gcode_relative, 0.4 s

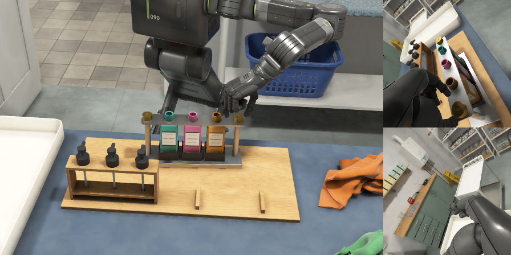R 498 -186 536, 83 53 -18, 50 -85 -17, 96, tips 15 -12 123, 21 106 124, 4 106 125, -13 107 122, -28 104 102. L 433 388 185, 2 0 -100, -50 87 -1, 23, tips 13 -21 123, 18 -74 127, 6 -43 74, -10 -41 65, -22 -39 59. Base. Camera 1506 694 933, -75 -31 -59, -40 92 3

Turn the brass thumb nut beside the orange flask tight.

T1 G91 G1 X0.3 Y0.0 Z-0.1
T2 G91 G1 X-1.9 Y1.6 Z1.4 A-0.2 B-0.1 C10.0 S27.6
T2 M100 (thumb) 0.4 -2.9 0.2
T2 M100 (ring) 0.0 0.6 1.1
